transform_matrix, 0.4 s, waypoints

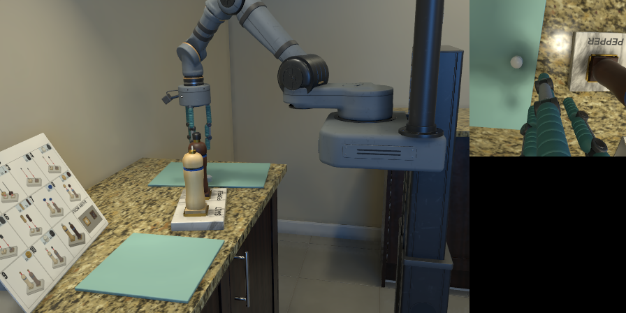R 578 -140 149, -1 0 -100, -87 50 0, 46. Base. Camera 35 1196 512, 29 -92 -27, -96 -29 -4
matrix: -0.497 -0.868 -0.007 0.578 -0.868 0.497 -0.003 -0.140 0.006 0.004 -1.000 0.149; gripper: 0.046
base: 0.000 0.000 0.000

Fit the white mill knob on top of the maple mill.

matrix: -0.250 -0.968 0.000 0.574 -0.968 0.250 0.004 -0.205 -0.003 0.001 -1.000 0.052
